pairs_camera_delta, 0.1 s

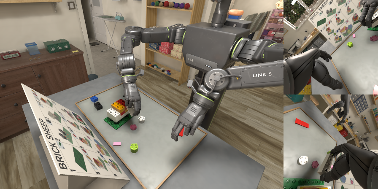R -40 62 629, -17 83 53, 43 55 -72, 59, tips 13 2 105, 20 73 106, 5 73 105, -8 34 50, -18 34 45. L 145 129 501, -1 81 59, 77 -37 52, 72, tips 13 3 104, 20 -82 105, 5 -81 105, -9 -34 55, -18 -33 50. Base. Camera 535, 1 -81 -59

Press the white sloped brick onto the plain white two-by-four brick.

R: position x=-50 y=-14 z=+5 rotation rx=-0.4 ry=-10.7 rz=-8.3 grip=-15 thumb thumb_x=+1 thumb_y=+17 thumb_z=+0 index index_x=-1 index_y=-8 index_z=+0 middle middle_x=+0 middle_y=-9 middle_z=-1 ring ring_x=+0 ring_y=+1 ring_z=-2 little little_x=+0 little_y=+1 little_z=-2 | L: position x=+0 y=+0 z=+0 rotation rx=+0.0 ry=+0.0 rz=-0.1 grip=+1 thumb thumb_x=+0 thumb_y=+0 thumb_z=+0 index index_x=+0 index_y=+0 index_z=+0 middle middle_x=+0 middle_y=-1 middle_z=+0 ring ring_x=+0 ring_y=+0 ring_z=+0 little little_x=+0 little_y=+0 little_z=-1 | base forward=+0 left=+0 turn_left=+0.0
